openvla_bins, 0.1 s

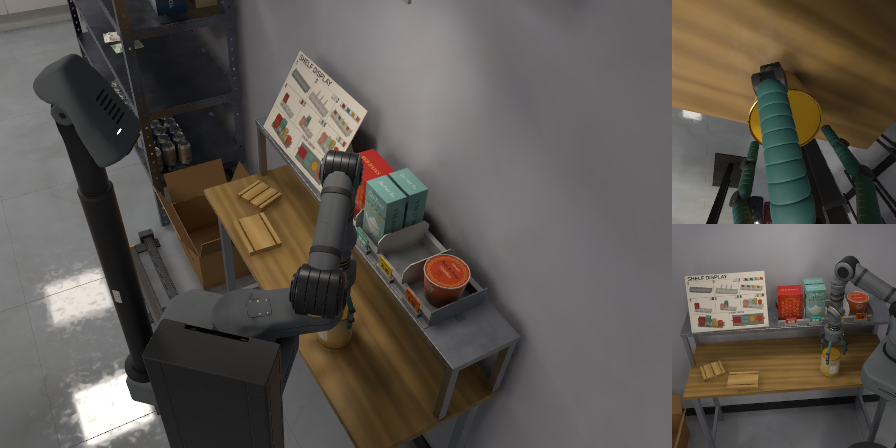R -1 249 1775, -3 73 68, 100 2 3, 128. Base. Camera 1512, 4 -73 -68

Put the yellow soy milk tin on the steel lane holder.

128 128 128 128 128 128 255 128 128 128
